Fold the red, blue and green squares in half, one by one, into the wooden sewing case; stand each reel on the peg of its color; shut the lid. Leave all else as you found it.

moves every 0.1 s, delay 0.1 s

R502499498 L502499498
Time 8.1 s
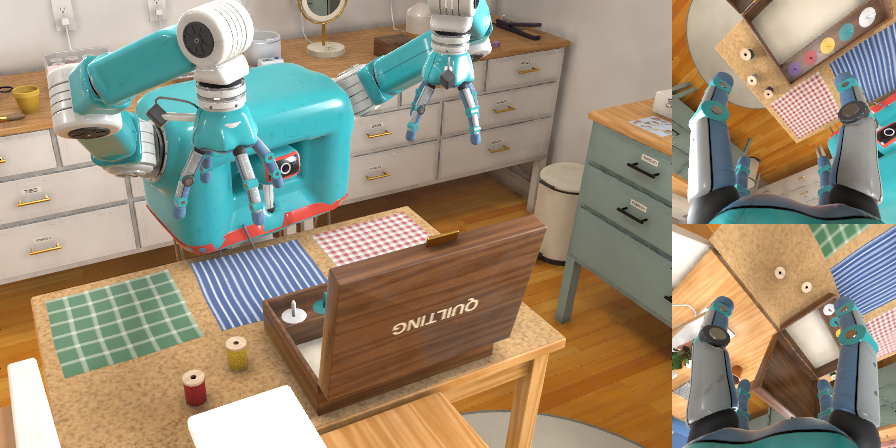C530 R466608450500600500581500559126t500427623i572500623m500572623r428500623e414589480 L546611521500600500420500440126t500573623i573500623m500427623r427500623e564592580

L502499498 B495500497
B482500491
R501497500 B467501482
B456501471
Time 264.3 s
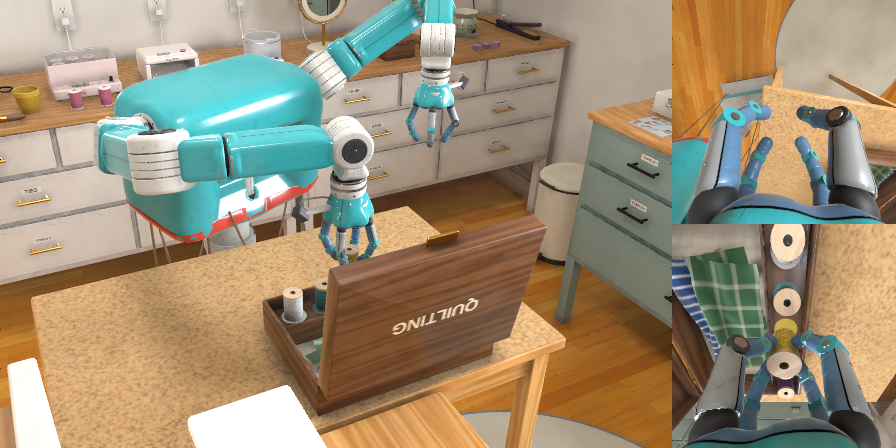C530 R507665501500600501532499595028t500481623i520500623m500522623r479500623e435612487 L552651603500600500599500486042t500527623i528500624m500472623r472500624e554593675

R503513502
R500503501
hold
hold
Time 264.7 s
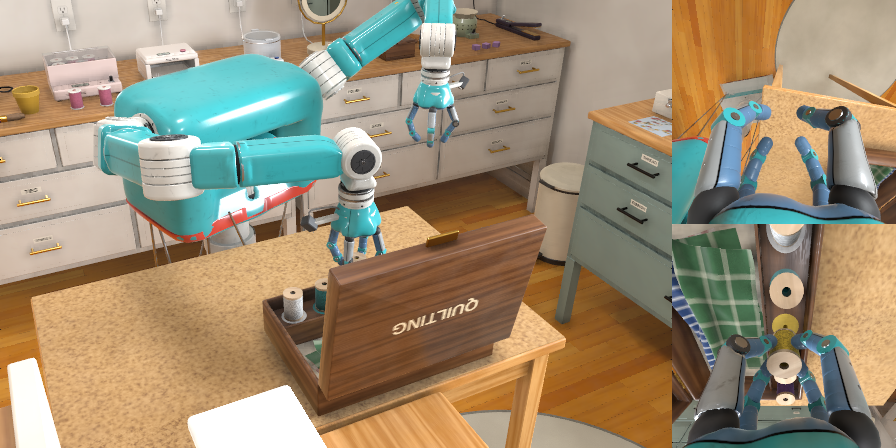C530 R509670502500600501532499595028t500481623i520500623m500522623r479500623e438615488 L552651603500600500599500486042t500527623i528500624m500472623r472500624e554593675

R499499500
hold
hold
R499499500
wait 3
R499500501
R498502501
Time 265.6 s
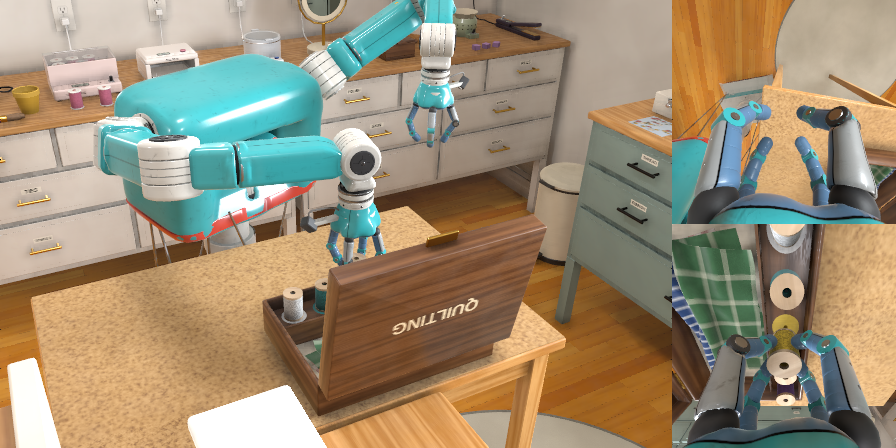C530 R509670502500600501532499595028t500481623i520500623m500522623r479500623e438615488 L552651603500600500599500486042t500527623i528500624m500472623r472500624e554593675

R498504501
R498504501
R499504501
R499504501m499483493
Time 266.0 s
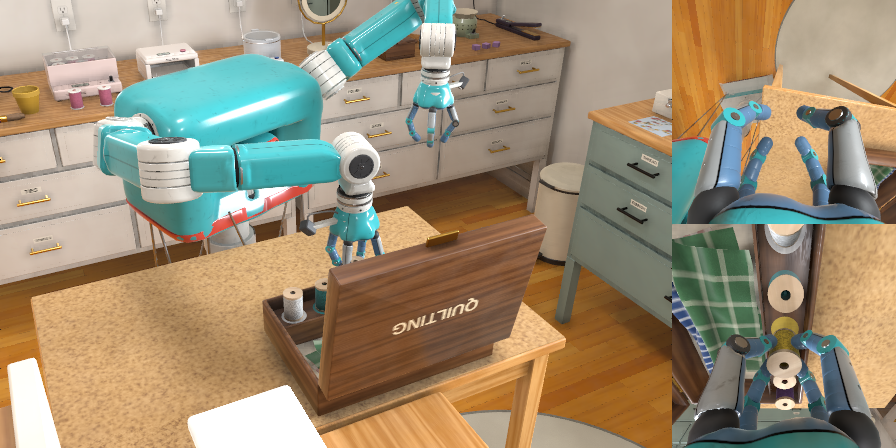C530 R508672502500600501532499595028t500481623i520500623m500522623r479500623e437616487 L552651603500600500599500486042t500527623i528500624m500472623r472500624e554593675

R499504501m499483493
R500504501m499483493
R500504501m499483492e501499501
R499504501m499483492
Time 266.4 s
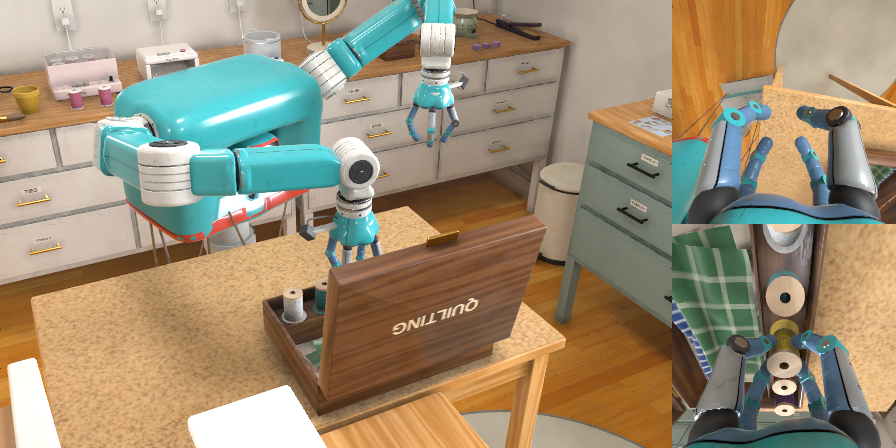C530 R508675502500600501532499595028t500481623i520500623m500522623r479500623e438617487 L552651603500600500599500486042t500527623i528500624m500472623r472500624e554593675

R499504501m499483493
R499504500t500512494m499483493
R500505500m498483493
R500504501m498483493
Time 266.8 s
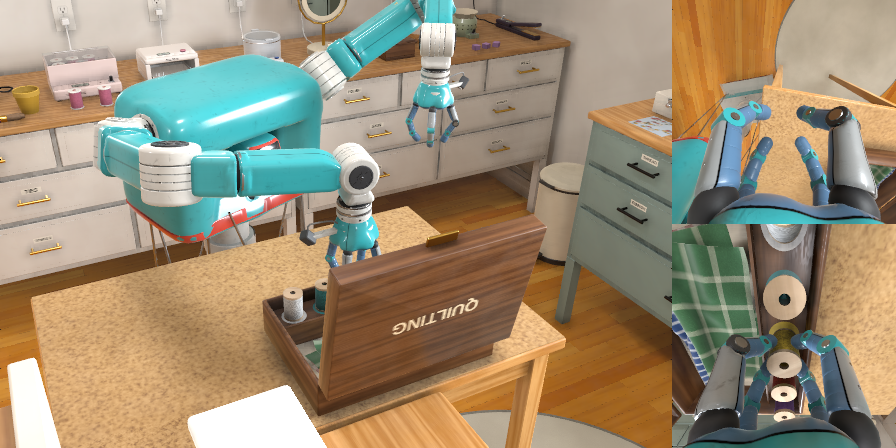C530 R508677502500600501532499595028t500481623i520500623m500522623r479500623e438618487 L552651603500600500599500486042t500527623i528500624m500472623r472500624e554593675

R499504501m498483493
R499504501m498483493
R499502500m498482493
Rm498482493
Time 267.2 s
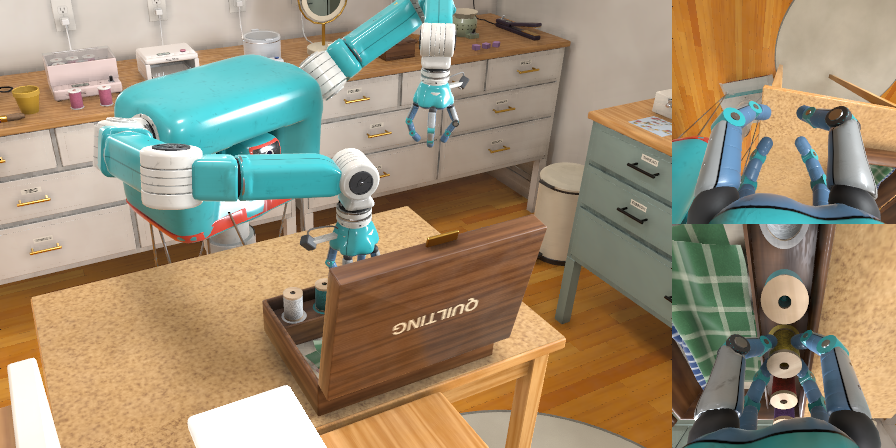C530 R508680502500600501532499595028t500481623i520500623m500522623r479500623e438619487 L552651603500600500599500486042t500527623i528500624m500472623r472500624e554593675

Rm498482492
Rm498482492
Rt500509496i488500495m499487494r513500494
Rt500503499i496500499m500495499r505500499
Rt500499500i501500500m500501500r499500500
Rt500498500i502500500m500502500r498500500
Rt500497500i503500500m500503500r497500500
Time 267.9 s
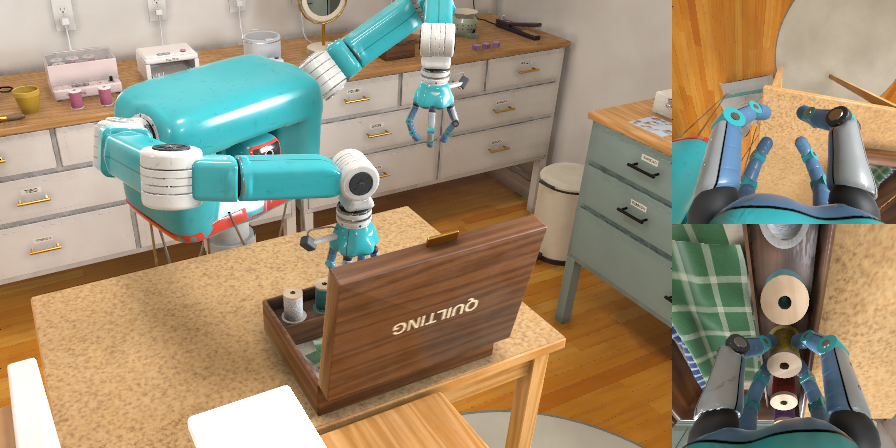C530 R508680502500600501532499595030t500480623i521500623m500523624r478500624e438619487 L552651603500600500599500486042t500527623i528500624m500472623r472500624e554593675

Rt500496500i504500500m500504500r496500500
Rt500495500i505500500m500504500r495500500
Rt500496500m500502500r497500500
Ri503500500
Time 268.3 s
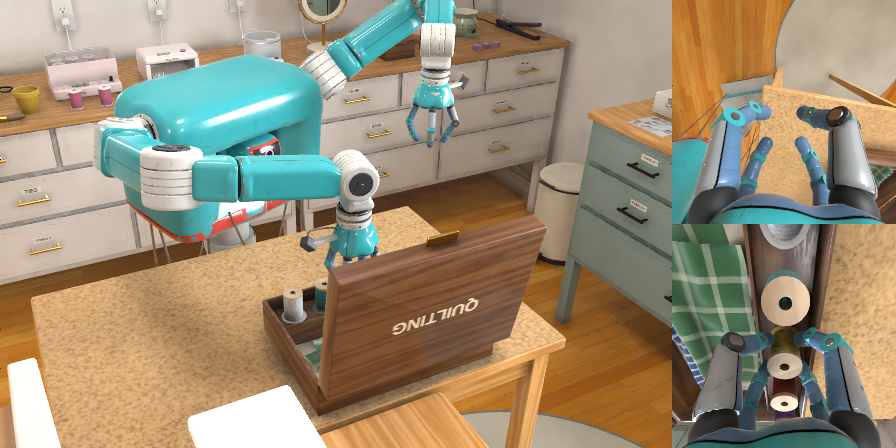C530 R508680502500600501532499595039t500475623i525500623m500527624r474500624e438619487 L552651603500600500599500486042t500527623i528500624m500472623r472500624e554593675

hold
Rt500499500
hold
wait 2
R499486501t500496500i504500500m500503500r496500500
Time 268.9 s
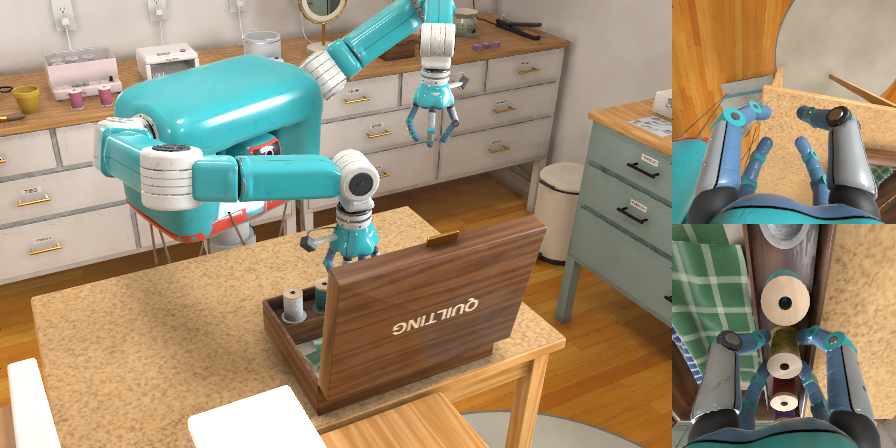C530 R508680502500600501532499595042t500472623i527500623m500528624r472500624e438619487 L552651603500600500599500486042t500527623i528500624m500472623r472500624e554593675

R499471500t500488500i512500500m500512500r488500500
R499456499499498500500t500480500i520500500m500520500r480500500
R498450498498494500500t500476500i525500500m500525500r475500500
R497458495497489500500t500480499i522500499m500522499r478500499
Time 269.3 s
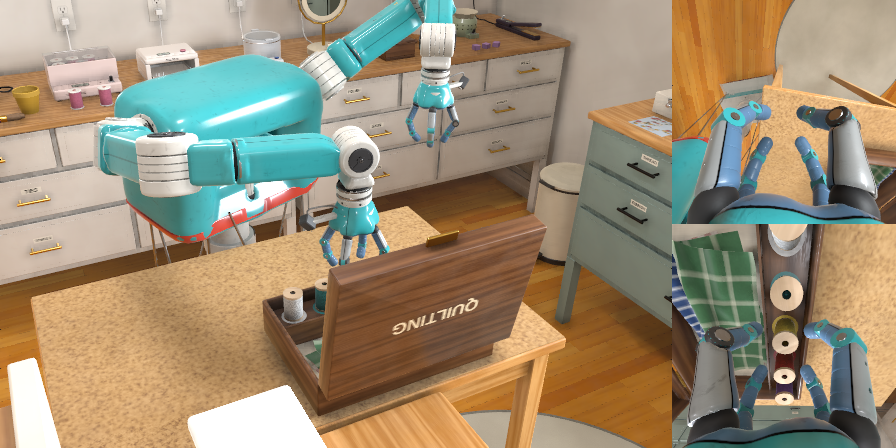C530 R508667502500600500530500595071t500457624i541500624m500541624r459500624e437614488 L552651603500600500599500486042t500527623i528500624m500472623r472500624e554593675

R496471492496485501500t500488499i514500499m500514499r486500499
R496481490495483501500
R496484490495482500500t500498500i503500500
R495485490495481500500
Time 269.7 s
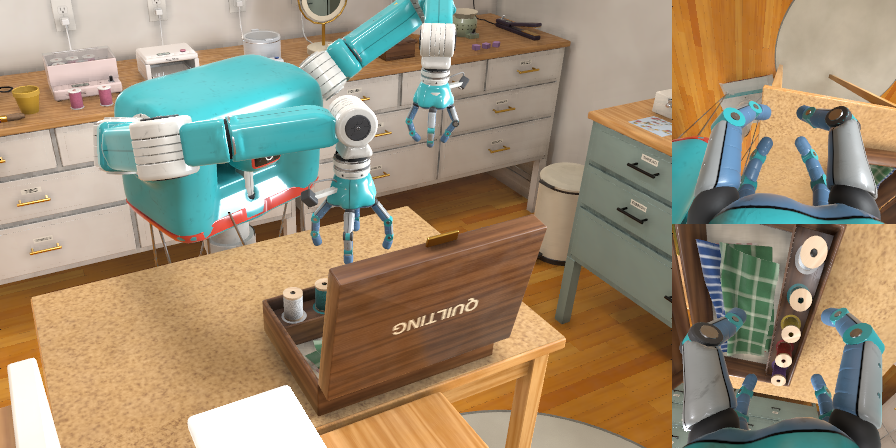C530 R507655498500600494508506600104t500441623i558500623m500559623r442500623e436608489 L552651603500600500599500486042t500527623i528500624m500472623r472500624e554593675

R495485490495481501500
R496486490494482501500
R496486490494482500500
R495485491495482500500
